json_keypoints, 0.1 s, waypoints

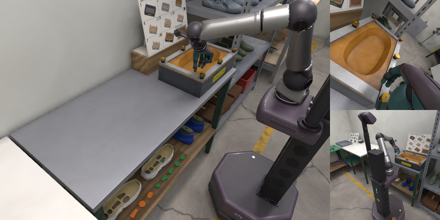R 469 168 981, 0 0 -100, -1 -100 0, 38, tips 15 20 125, 24 73 125, 6 73 125, -10 40 66, -21 39 59. Base. Camera 57 1066 1509, 42 -64 -64, -81 -59 7
{"arm": {"points": [469.7, 167.7, 1101.4, 469.8, 196.9, 981.5, 469.0, 139.3, 981.3], "thumb": [14.7, 20.3, 124.5], "index": [23.7, 72.9, 125.4], "middle": [6.5, 73.0, 125.5], "ring": [-9.7, 40.5, 66.3], "little": [-21.4, 39.1, 59.2]}, "base": [0.0, 0.0, 0.000]}

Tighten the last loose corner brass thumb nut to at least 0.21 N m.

{"arm": {"points": [507.9, 165.6, 1106.4, 494.9, 191.4, 986.4, 521.8, 139.9, 986.5], "thumb": [14.7, 20.5, 124.5], "index": [23.6, 74.2, 125.7], "middle": [6.5, 74.6, 125.5], "ring": [-9.8, 40.0, 65.8], "little": [-21.4, 38.7, 59.6]}, "base": [-0.1, 0.3, 0.001]}
